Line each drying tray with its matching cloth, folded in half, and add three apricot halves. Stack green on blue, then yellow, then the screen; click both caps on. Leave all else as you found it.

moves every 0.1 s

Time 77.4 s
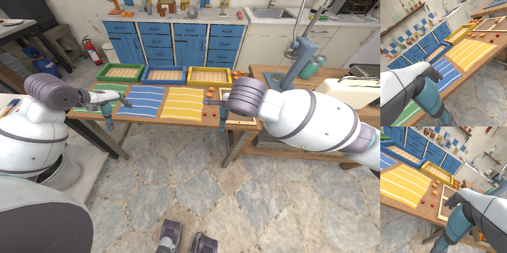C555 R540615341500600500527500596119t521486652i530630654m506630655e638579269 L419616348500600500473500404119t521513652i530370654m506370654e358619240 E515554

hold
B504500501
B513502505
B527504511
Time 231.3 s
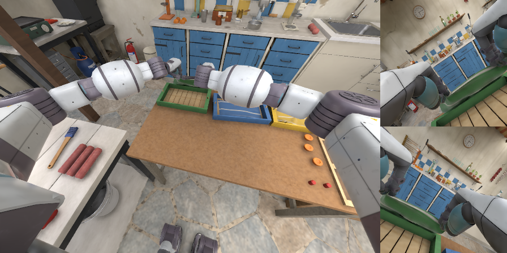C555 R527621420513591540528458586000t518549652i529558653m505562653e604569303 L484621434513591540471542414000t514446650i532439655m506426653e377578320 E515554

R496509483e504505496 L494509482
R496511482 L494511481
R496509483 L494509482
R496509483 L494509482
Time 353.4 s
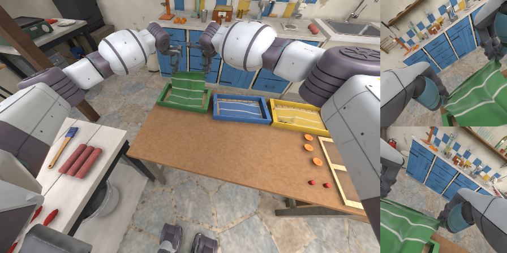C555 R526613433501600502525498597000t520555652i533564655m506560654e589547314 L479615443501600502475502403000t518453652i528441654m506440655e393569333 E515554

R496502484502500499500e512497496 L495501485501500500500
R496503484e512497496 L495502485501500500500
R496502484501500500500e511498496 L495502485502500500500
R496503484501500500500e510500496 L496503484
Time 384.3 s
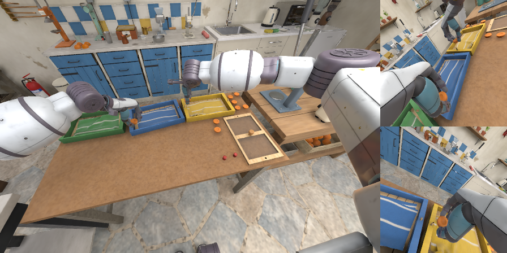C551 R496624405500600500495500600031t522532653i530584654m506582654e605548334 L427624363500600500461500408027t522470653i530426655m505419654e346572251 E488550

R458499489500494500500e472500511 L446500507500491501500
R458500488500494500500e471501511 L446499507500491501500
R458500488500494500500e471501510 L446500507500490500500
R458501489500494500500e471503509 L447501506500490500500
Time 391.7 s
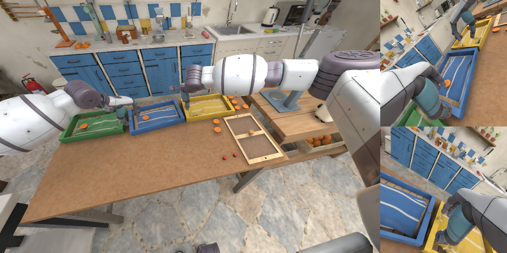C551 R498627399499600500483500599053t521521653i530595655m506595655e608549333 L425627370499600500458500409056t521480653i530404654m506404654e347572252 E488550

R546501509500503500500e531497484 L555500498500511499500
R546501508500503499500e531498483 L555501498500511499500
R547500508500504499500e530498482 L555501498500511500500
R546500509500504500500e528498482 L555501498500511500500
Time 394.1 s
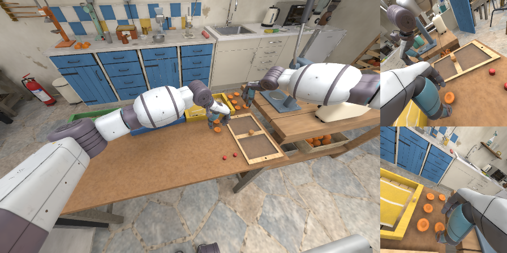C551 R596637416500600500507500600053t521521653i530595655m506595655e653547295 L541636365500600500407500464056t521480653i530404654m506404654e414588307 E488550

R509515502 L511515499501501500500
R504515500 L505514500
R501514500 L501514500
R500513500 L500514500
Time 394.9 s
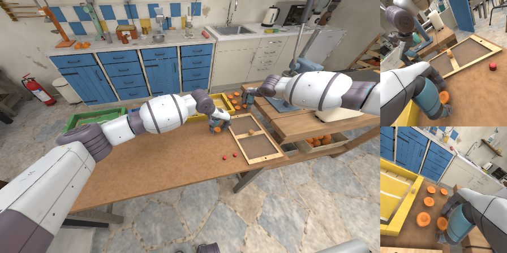C551 R598646416500600500508500600053t521521653i530595655m506595655e652551296 L543646365500600501407500464056t521480653i530404654m506404654e417592306 E488550

hold
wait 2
Rt500503500i499498500m500498500 Lt500497500i500501500m500502500
Rt500506500i499495500m500495500 Lt500493500i500504500m500505500
Rt500506500i500495500m500495500 Lt500494500
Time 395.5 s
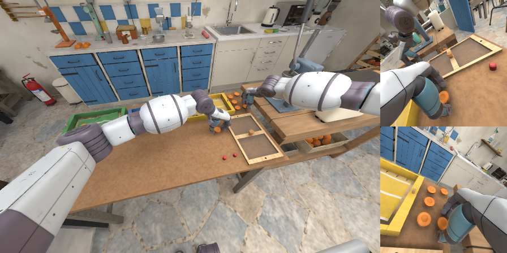C551 R598647416500600500508500600048t521524653i530593655m506592655e652551297 L543646365500600501407500464051t522477653i530406654m506406654e417593306 E488550

Rt500505500i500495500m500495500 Lt500496500i500504500m500505500
Rt500504500i500495500m500495500 Lt500497500i500504500m500505500
Rt500504500i500495500m500495500 Lt500497500i500504500m500505500
Rt500505500i500495500m500495500 Lt500497500i500504500m500505500
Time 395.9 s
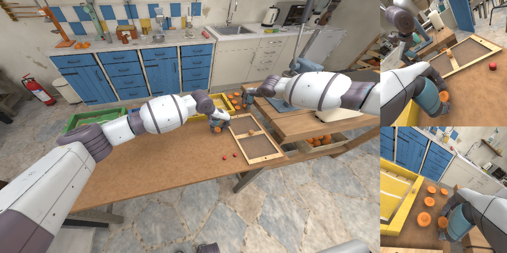C551 R598647416500600500508500600036t521529654i530586655m506586655e652551297 L543646365500600501407500464040t522472653i530411654m506412654e417593306 E488550

Rt500505500i500495500m500495500 Lt500497500i500504500m500505500
Rt500500499i500501500m500495500 Lt500496500i500504500m500505500
Rt500504499i500498499m500499499 Li500504500m500505500
Rt500505499 Lt499501500i500504500m500499500
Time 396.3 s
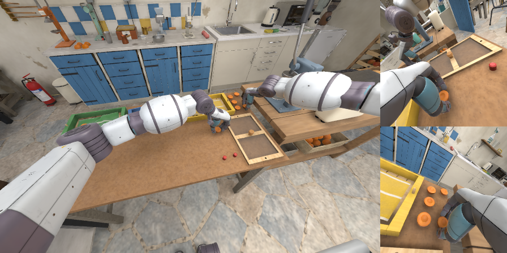C551 R598646416500600500508500600033t521530653i530584654m506582655e652551297 L543646365500600501407500464033t522470653i530416654m506417655e417593306 E488550

Li500504501
Li500504501
Li500505500
Lt500496500i500502499m500502500
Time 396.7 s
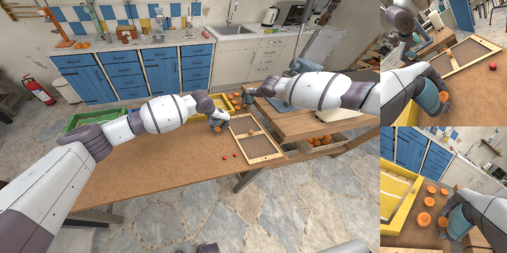C551 R598647416500600500508500600032t521532653i530584654m506583654e652551297 L543646365500600501407500464033t521472653i530420655m506415655e417593306 E488550

Lt501494499
Li500502499m500502499
Lm500502499
Li500504499
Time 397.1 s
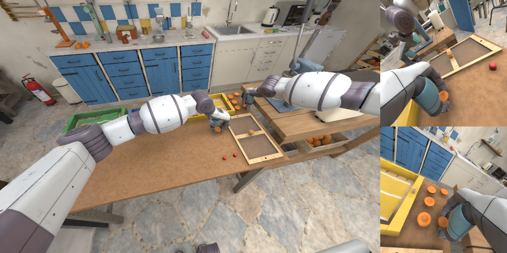C551 R598647416500600500508500600032t521532653i530584654m506583654e652551296 L543646365500600501407500464031t522469653i530420655m506417654e417593306 E488550

hold
hold
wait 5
R500499500 L500498500
R500496500 L500496500
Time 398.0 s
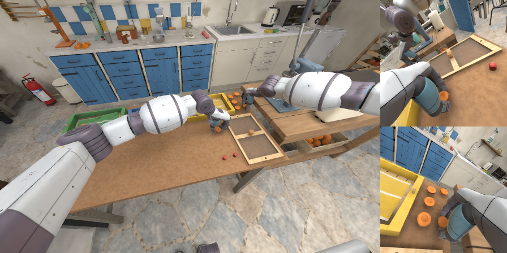C551 R598646416500600500508500600032t521532653i530584654m506583654e652551296 L543646365500600501407500464030t522469653i530420655m506417654e417593306 E488550

R500490500 L500490500
R500485500e503492497 L500485500
R500480500e503490497 L499480500
R499478500 L498480500
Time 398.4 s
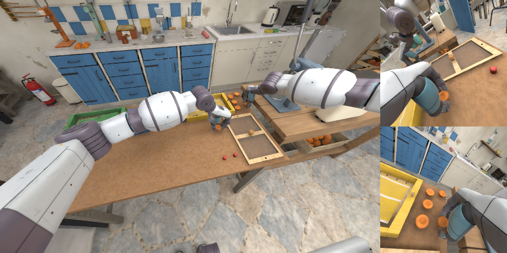C551 R598641416500600500507500600032t521532653i530584654m506583654e652548296 L543640365500600501407501464030t522469653i530420655m506417654e416590307 E488550

R495478499 L493479500
R490480498 L488480501499499500500
R482479497500499500500 L479479502499497500500
R477479497 L472480502500497500500
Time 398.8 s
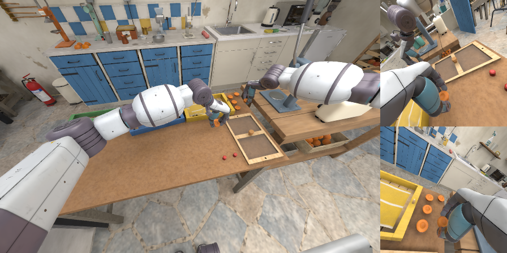C551 R594633416500600501507499600032t521532653i530584654m506583654e653547295 L538632365500600500407500463030t522469653i530420655m506417654e412587307 E488550

R473480496500498500500 L468482501500497500500
R472481496 L466483502500496500500e472488492
R468485495499498500500e492494511 L462486502499494500500
R464490494499498500500e491495512 L457490503499493500500
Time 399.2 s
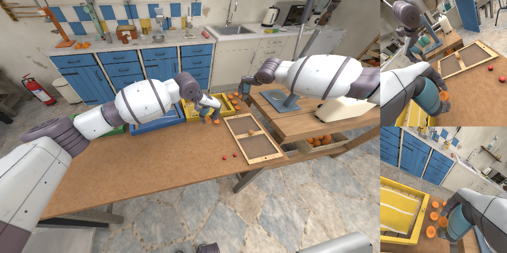C551 R583625414500600500505500600032t521532653i530584654m506583654e651545298 L525625366501600501410501457030t522469653i530420655m506417654e400583304 E488550

R459496493500497500500e489498514 L451496503499491500500
R456498493500496500500e487501515 L447498503500489500500
R455500493500496500500e485500517 L446500502500488501500
R455500493499496500500e483500519 L446500503500488501500t499496500i500502500
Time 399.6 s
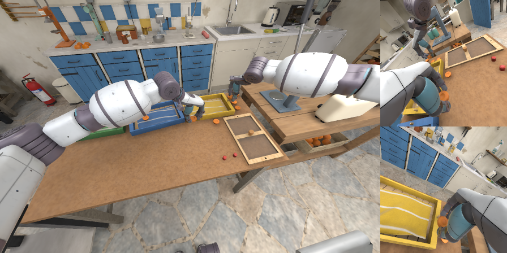C551 R566624412500600500500500600032t521532653i530584654m506583654e646545304 L505624367501600501417501445030t522469653i530420655m506417654e385581295 E488550

R455501493499496500500e483500519 L446501503499488500500
R455500493500496500500 L446501503499488500500
R454499493500496500500 L446500503500489500500
R455499492500496500500 L446499503500489501500e470493471
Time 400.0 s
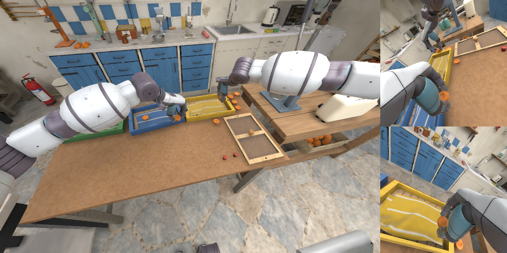C551 R548623408500600500495500600032t521532653i530584654m506583654e639545311 L483623368501600500427501432030t521469654i530420655m506417654e372580284 E488550

R455501492500496500500 L445500502500488501500e471492471
R455500493500496500500 L445499503500488501500e473491471
R455501493500496500500 L446501503500488500500e475493471
R455499493500496501500 L446500504500488500500
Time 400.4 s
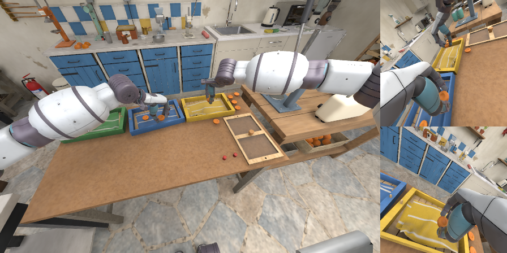C551 R530624406500600500489500599032t521532653i530584654m506583654e630546319 L461624370500600500439500421030t521469654i530420655m506417654e361577272 E488550

R455501492500496500500e474501519 L446501503500488500500
R455500493500496500500e472501519 L446500502500488501500
R455499493500496500500e470500519 L446500503500488501500
R455500493500496500500e471502517 L445500503500488501500
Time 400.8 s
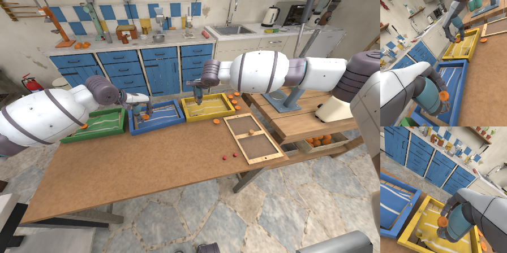C551 R512624403500600500484500599032t521532653i530584654m506583654e619546327 L440624371500600500453500412030t521469654i530420655m506417654e352575261 E488550

R455501493500496500500e470502517 L446501503499488500500
R455500493500496501500e469502516 L446500503500488500500t501496499
R455500493500496501500e469503515 L446500503500489500500
R455499493500496500500t501504499i500497500e466502515 L445499503500489501500
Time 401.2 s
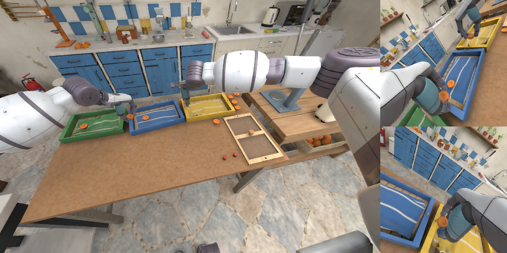C551 R494624400500600500479500598032t521532653i530584654m506583654e607547333 L418624373500600500468500405030t521469653i530420655m506417654e347572252 E488550

R455500492500496500500e466502514 L445501502500488501500
R454499492500496500500e465502513 L446501503500488501500
R455500493501496500500e465502512 L446500503500488500500
R456501493501496500500e464503511 L447500503500488500500
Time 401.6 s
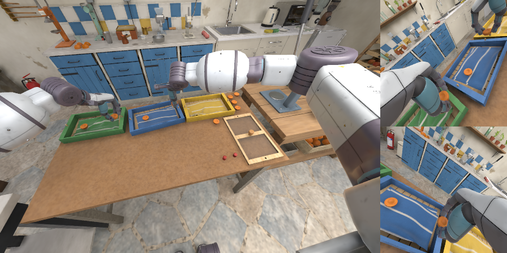C551 R476624398500600500473500596031t521532653i530584655m506583654e593548339 L396624374500600499484499401030t521469653i530420655m506417654e343569245 E488550

R458502493500496500500e466503509 L448501502500489501500
R460504493500497501500e467504508 L452504502500490501500
R466509494500498501500 L460509502501492501500
R472515495500498500500 L467515502500494500500
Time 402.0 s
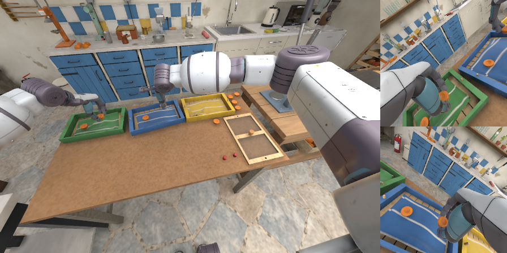C551 R460626395500600500469500595031t521532653i530584655m506583654e580549342 L377626375500600499498499400030t521469653i530420655m506417654e341567240 E488550

R477517497 L471516502500496500500
R479520497 L474518501500497500500
R482520497500499501500 L478519500501497501500
R486518497e487510500 L482517500
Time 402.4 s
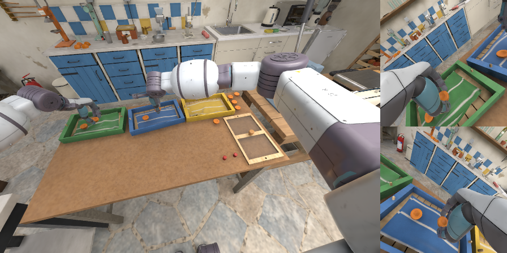C551 R451633394500600500468500595031t521532653i530584655m506583654e572554343 L366633375500600499503499400030t521469653i530420655m506417654e341569238 E488550

R492516498501499500500e490506500 L490515501
R497514499 L496514500500499500500
R499514500 L500515500
R500513500 L500514500
